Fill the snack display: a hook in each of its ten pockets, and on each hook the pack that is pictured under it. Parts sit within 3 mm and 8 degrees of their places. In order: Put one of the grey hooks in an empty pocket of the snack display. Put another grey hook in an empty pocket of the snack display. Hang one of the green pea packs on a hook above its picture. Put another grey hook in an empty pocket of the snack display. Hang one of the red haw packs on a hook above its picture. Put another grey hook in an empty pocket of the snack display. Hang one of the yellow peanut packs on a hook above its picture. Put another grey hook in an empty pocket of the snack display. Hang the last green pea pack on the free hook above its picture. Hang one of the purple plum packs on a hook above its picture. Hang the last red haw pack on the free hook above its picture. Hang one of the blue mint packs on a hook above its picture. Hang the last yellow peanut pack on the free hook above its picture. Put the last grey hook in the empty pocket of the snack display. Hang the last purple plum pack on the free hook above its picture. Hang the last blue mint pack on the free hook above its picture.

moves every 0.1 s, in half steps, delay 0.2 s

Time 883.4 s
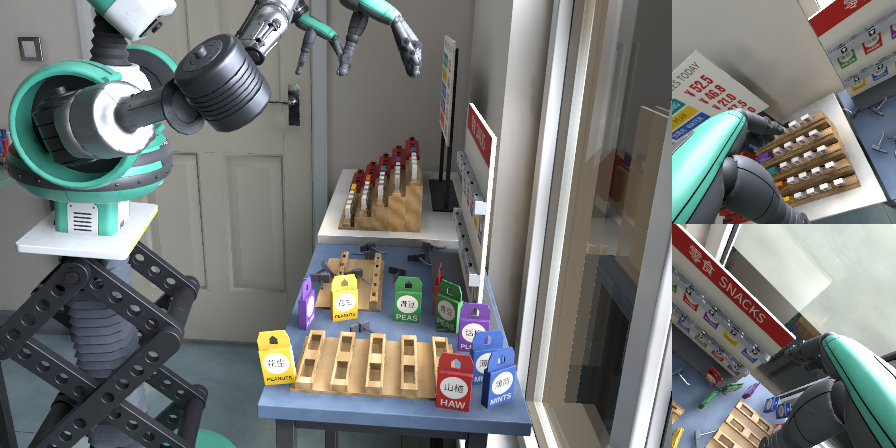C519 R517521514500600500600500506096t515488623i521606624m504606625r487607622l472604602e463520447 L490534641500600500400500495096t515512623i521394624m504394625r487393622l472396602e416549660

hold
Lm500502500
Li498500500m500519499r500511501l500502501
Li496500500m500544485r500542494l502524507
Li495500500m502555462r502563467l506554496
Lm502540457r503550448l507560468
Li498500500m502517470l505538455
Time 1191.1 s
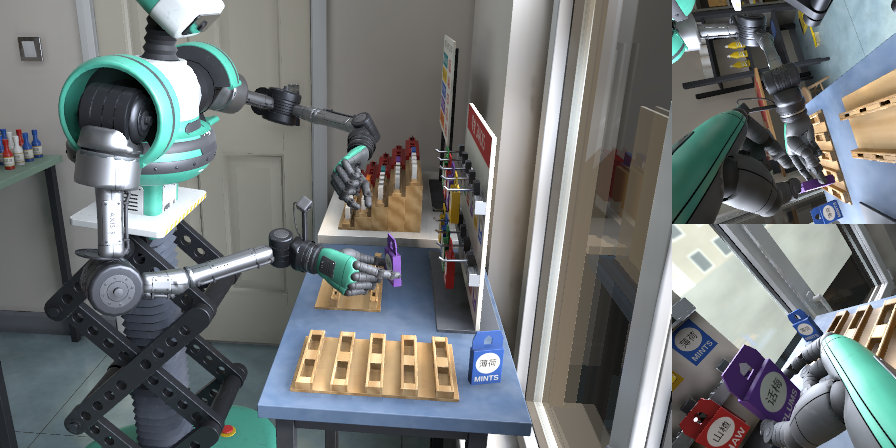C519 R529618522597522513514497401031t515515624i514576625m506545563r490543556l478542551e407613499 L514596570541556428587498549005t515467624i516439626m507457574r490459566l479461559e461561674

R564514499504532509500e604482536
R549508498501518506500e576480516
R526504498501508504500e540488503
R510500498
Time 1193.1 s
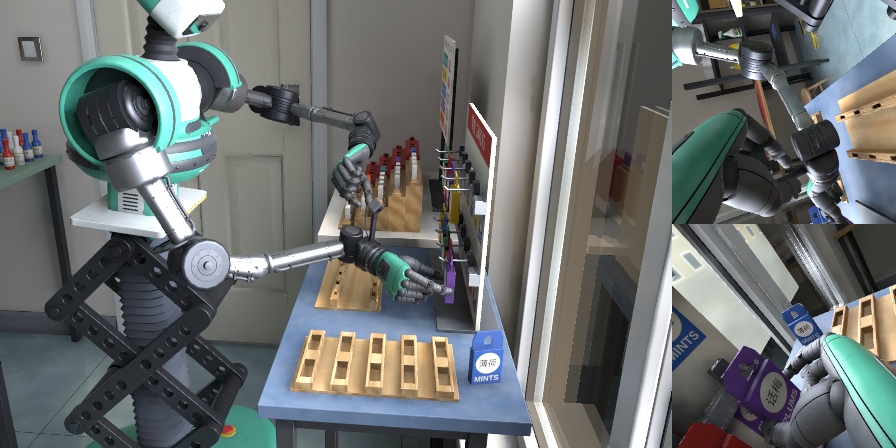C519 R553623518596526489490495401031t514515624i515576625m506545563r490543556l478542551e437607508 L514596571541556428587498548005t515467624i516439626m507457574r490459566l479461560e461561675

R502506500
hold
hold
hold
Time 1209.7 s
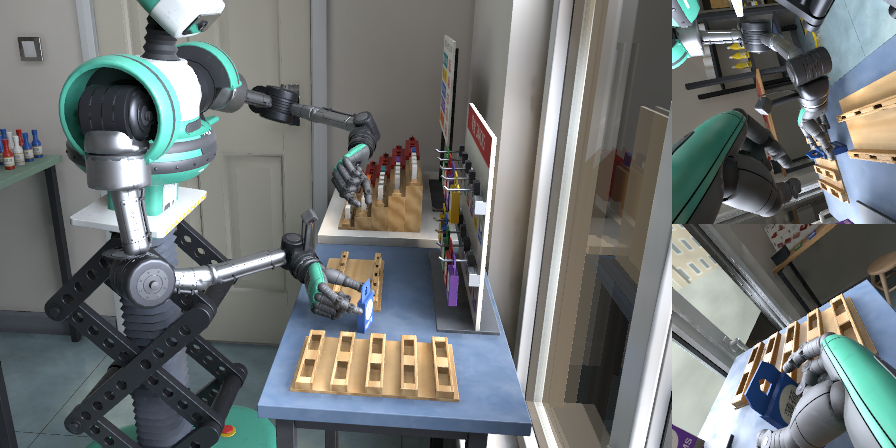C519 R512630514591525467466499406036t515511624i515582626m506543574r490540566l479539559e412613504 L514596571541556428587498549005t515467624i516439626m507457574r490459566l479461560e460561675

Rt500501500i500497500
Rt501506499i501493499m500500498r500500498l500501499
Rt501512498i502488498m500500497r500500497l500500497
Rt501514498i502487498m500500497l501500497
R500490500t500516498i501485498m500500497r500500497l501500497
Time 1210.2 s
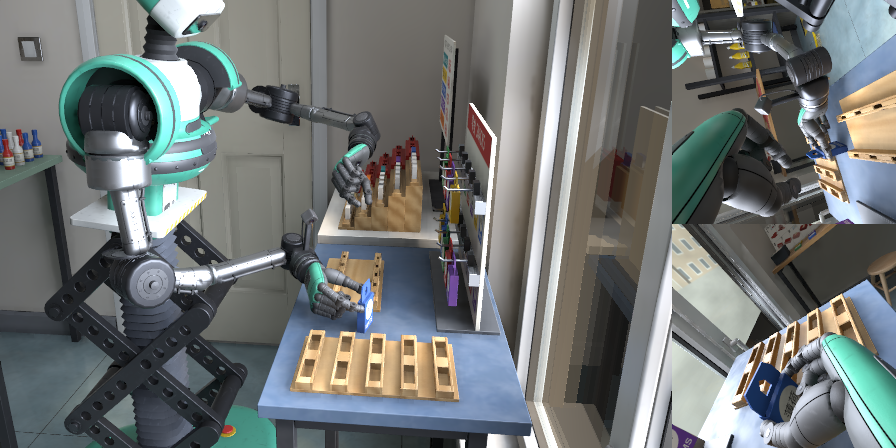C519 R512629514591525467466499406030t515515624i515577625m506543572r491540564l479539558e412613504 L514596571541556428587498549005t515467624i516439626m507457574r490459566l479461560e460561675

R500472500t501515498m500500497r499500497
R502448500500498500500m500500497l500500498
R509424502500494500500m500500497r500500497l500500498e507500486
R522406505500490500500e519498485
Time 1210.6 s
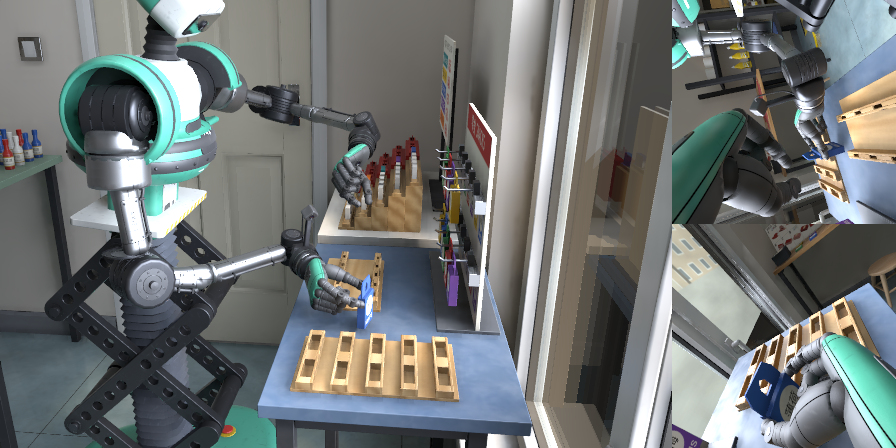C519 R512624514591525467466499406030t515516624i515577626m506543568r490540561l479539555e411613504 L514596571541556428587498549005t515467624i516439626m507457574r490459566l479461560e460561675

R535394510502488500500m500500497r500501497l500501498e533496492
R547392513500486500500
R555392515500484498500
R562396516500484498500m500501498r500501499l500501499
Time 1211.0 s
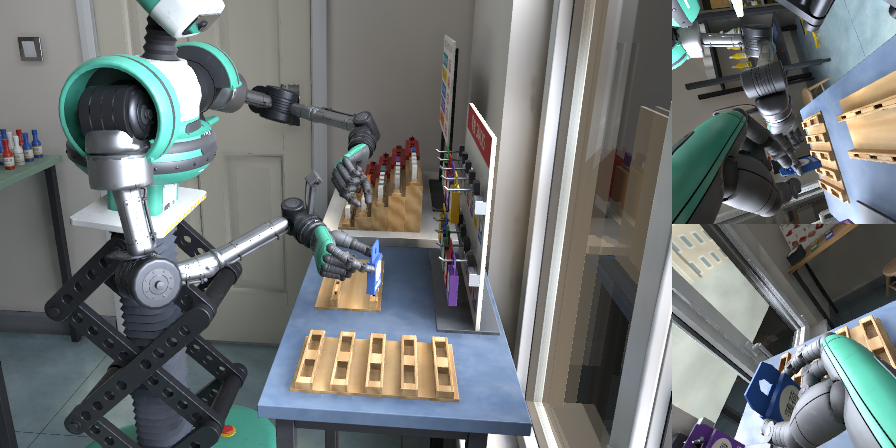C519 R520602517594525476475500403030t515516624i515577626m506543565r490541557l479540552e417613503 L514596571541556428587498549005t515467624i516439626m507457574r490459566l479461560e460561675

R565398515500484498500e567484514
R569412514500484500500e571480513
R574430509500486500500m500501499r499501499l500501499e570476508
R569458506500490500500e566474494
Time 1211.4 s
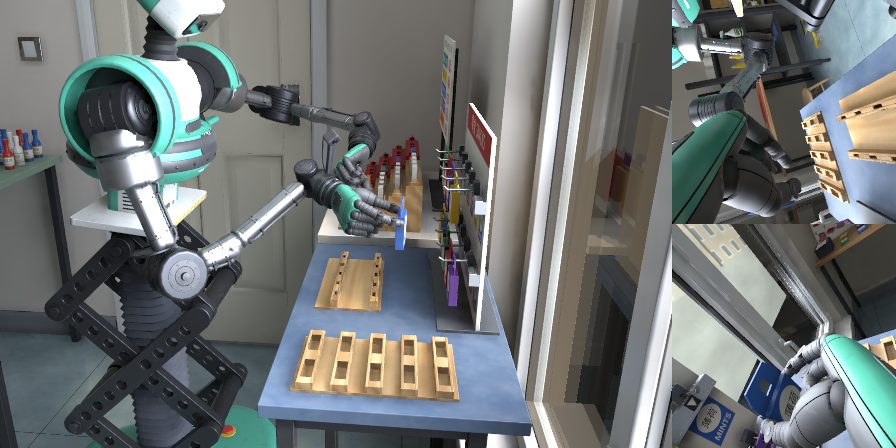C519 R534583520596525486486500401030t515516624i515577626m506544563r490542557l478541551e430610506 L514596571541556428587498549005t515467624i516439626m507457574r490459566l479461560e460561675

R556484501e551476483
R536500497
hold
hold
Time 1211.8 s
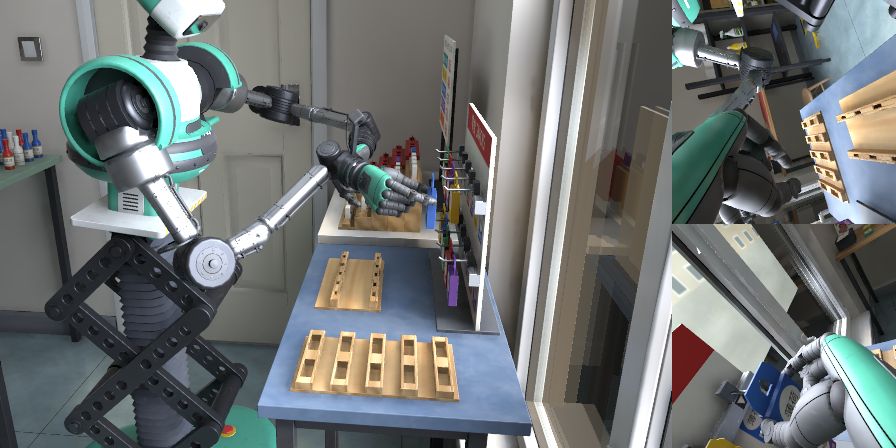C519 R544579520596525489489500401030t515516624i515577626m506545562r489542556l478542551e441605504 L514596571541556428587498549005t515467624i516439626m507457574r490459566l479461560e460561675

R498500500
hold
hold
R505500497500498500500
R509500494498498500500
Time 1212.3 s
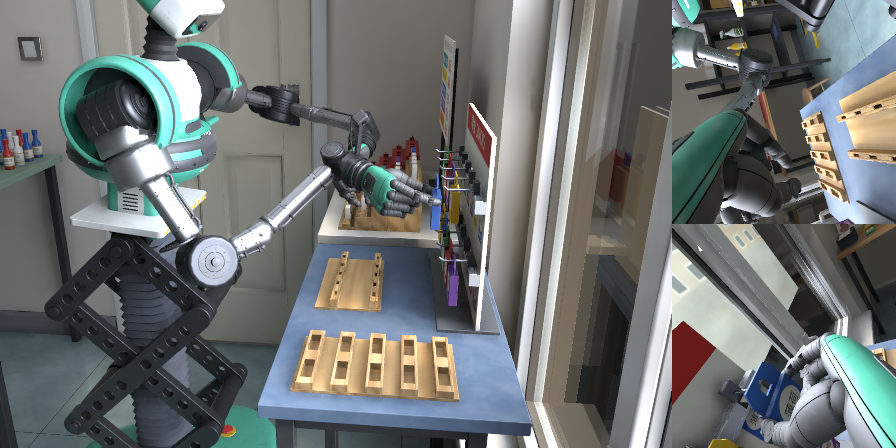C519 R544579520596525489489500401030t515516624i515577626m506545562r489542556l478542551e441605504 L514596571541556428587498549005t515467624i516439626m507457574r490459566l479461560e460561675

R513500495
R516502498
R518506500e513492495
R520508499e518488487
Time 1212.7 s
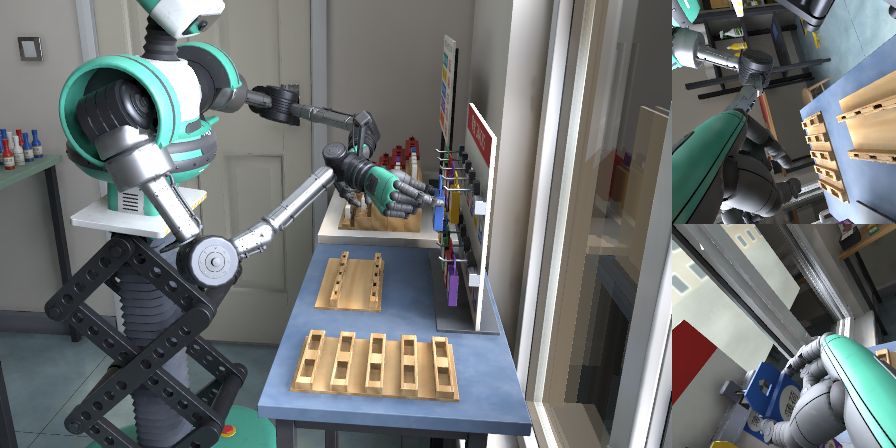C519 R546579519596525490490499401030t515516624i515577626m506545562r489542556l478542551e442604504 L514596571541556428587498549005t515467624i516439626m507457574r490459566l479461560e460561675

R520506497e519488485
R520504497e518488489
R518502498
R516500498
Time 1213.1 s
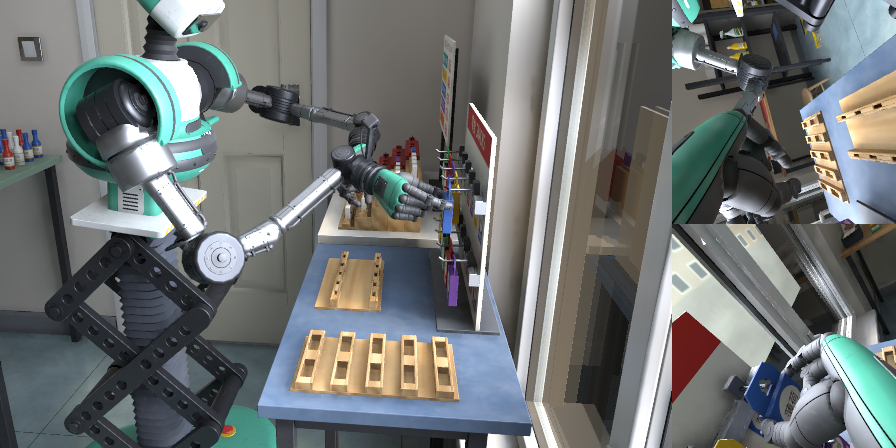C519 R551581519596525489489499401030t515516624i515577626m506545562r489542556l478542551e446602502 L514596571541556428587498549005t515467624i516439626m507457574r490459566l479461560e460561675

R514502499
R510504500
R506506499
R502506500
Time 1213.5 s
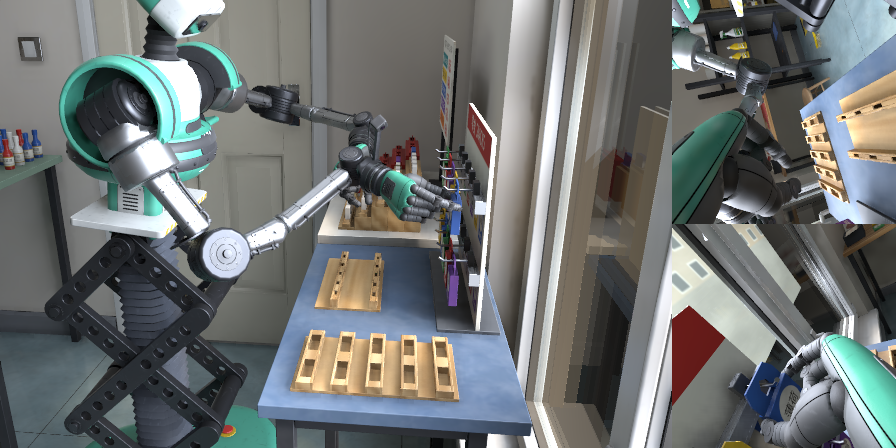C519 R554581518596525490490499401030t515516624i515577626m506545562r489542556l478542551e447601502 L514596571541556428587498549005t515467624i516439626m507457574r490459566l479461560e460561675

hold
R498502500
hold
hold
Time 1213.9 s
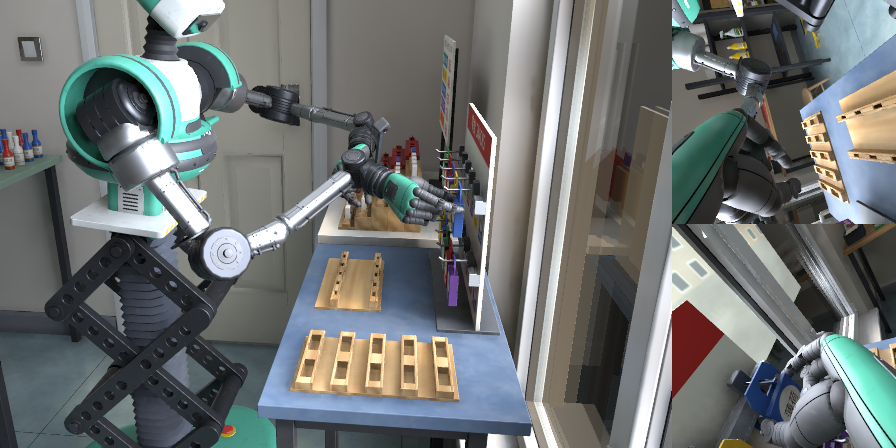C519 R554582518596525490490499401030t515516624i515577626m506545562r489542556l478542551e447601502 L514596571541556428587498549005t515467624i516439626m507457574r490459566l479461560e460561675

hold
Rt500508499i501492499
Rt499500500i500499500
Rt500499500i500501500
Rt500498500i500501500
Rt500498500i500502500
Rt500498500i500502500
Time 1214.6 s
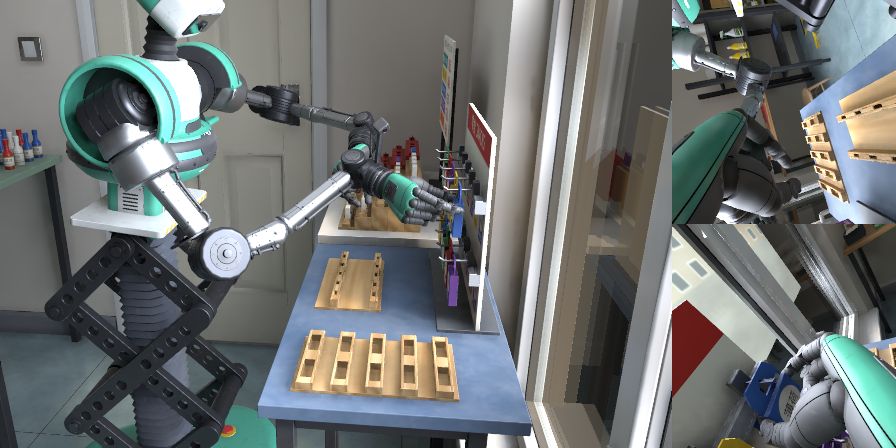C519 R554582518596525490490499401033t515514624i515579626m506545562r489542556l478542551e447601502 L514596571541556428587498549005t515467624i516439626m507457574r490459566l479461560e460561675

Rt500493500i500508500m500499504r500500503l500499503
Rm500498507r500499504
Rm500499508r501497504l501498506
Rm500500506r500499505l501499503
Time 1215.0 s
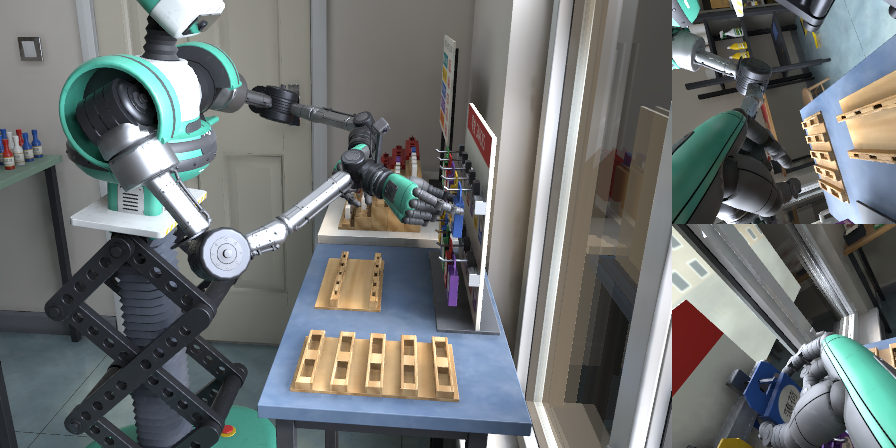C519 R554583518596525490490499401040t515509624i515584626m506544565r490542558l478541552e447601502 L514596571541556428587498549005t515467624i516439626m507457574r490459566l479461560e460561675

R492498500m500500505r500500504l500500503
R476492502r500501503l500500502
R451490504r500500502
R426490508r500500502e463520482
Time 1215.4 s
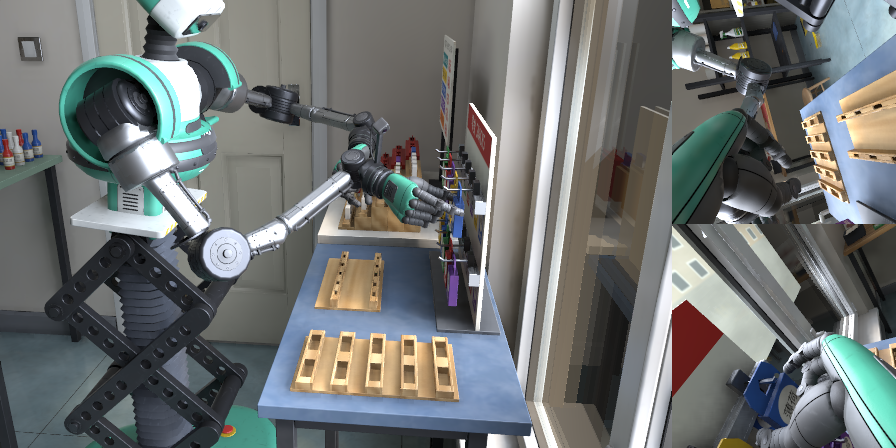C519 R553582518596525490490499401044t516506624i515587626m506543573r490541563l478540557e446602502 L514596571541556428587498549005t515467624i516439626m507457574r490459566l479461560e460561675

R412496509l501500501e454522478
R407502508r500500501e450522479
R418506508
R438508507l500499501
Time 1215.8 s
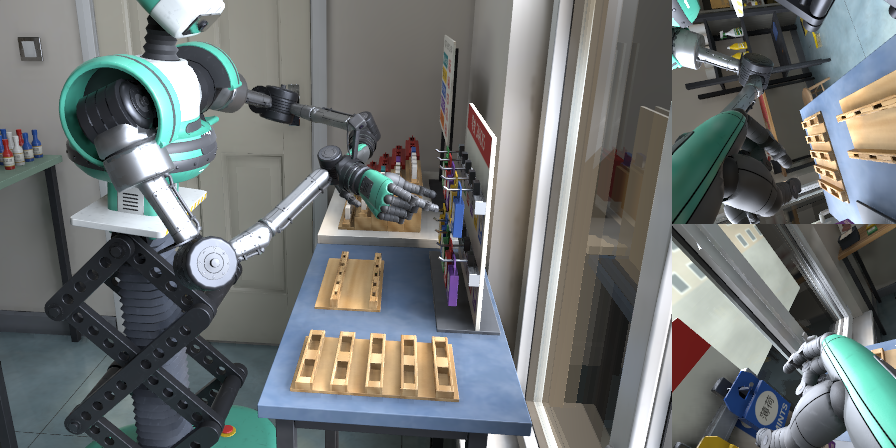C519 R538581520596525490490499400044t516506624i515587626m506543574r490541565l479540559e437606498 L514596571541556428587498548005t515467624i516439626m507457574r490459566l479461560e460561675

R462504503
hold
R496500499
R500500500
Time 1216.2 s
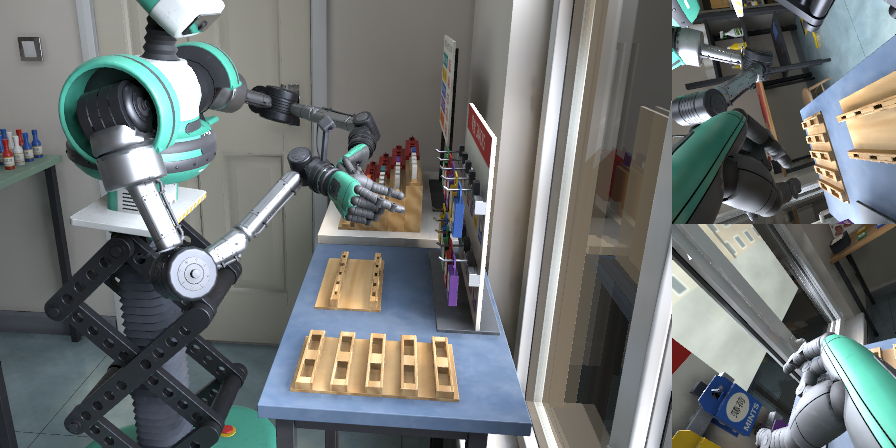C519 R527582521596525490490499401044t516506624i515587626m506543574r490540566l479539560e432608497 L514596571541556428587498548005t515467624i516439626m507457574r490459566l479461560e460561675

hold
hold
hold
hold
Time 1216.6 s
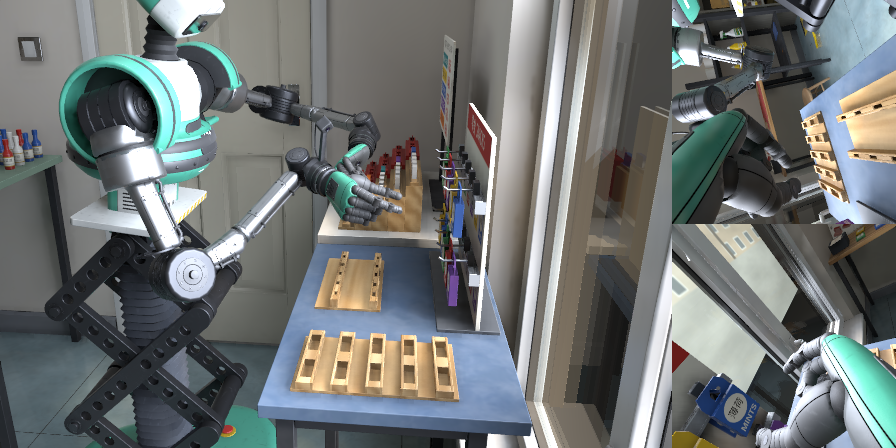C519 R527582521596525490490499401044t516506624i515587626m506543574r490540566l478539560e432608497 L514596571541556428587498548005t515467624i516439626m507457574r490459566l479461560e460561675

hold
hold
hold
hold
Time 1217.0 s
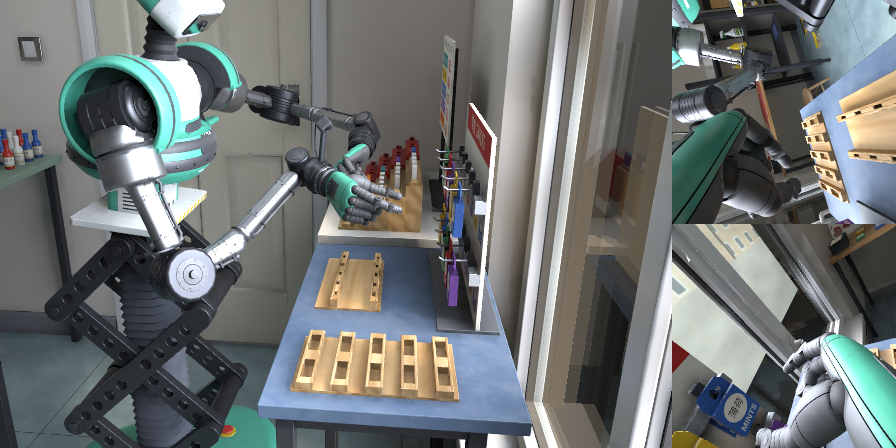C519 R527582521596525490490499401044t516506624i515587626m506543574r490540566l478539560e432608497 L514596571541556428587498549005t515467624i516439626m507457574r490459566l479461560e460561675

done
